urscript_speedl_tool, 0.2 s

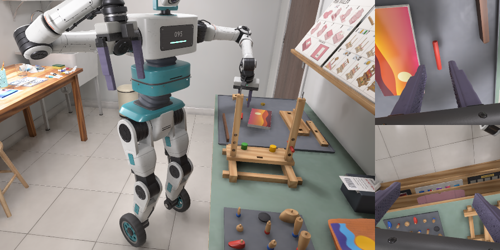R -176 230 772, 12 99 -7, 45 0 89, 128. L 332 532 1380, 8 94 33, -97 0 23, 40. Base. Camera 1379, 1 44 90, 100 -3 0

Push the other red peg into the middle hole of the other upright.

speedl(in_tool([0.000, 0.000, 0.000, 0.00, 0.00, 0.00]), a=5) # right
rq_move(0) # right
speedl(in_tool([0.014, 0.001, 0.052, 0.00, -0.04, -0.03]), a=5) # left
rq_move(176) # left
set_base([0.000, 0.000, 0.00])
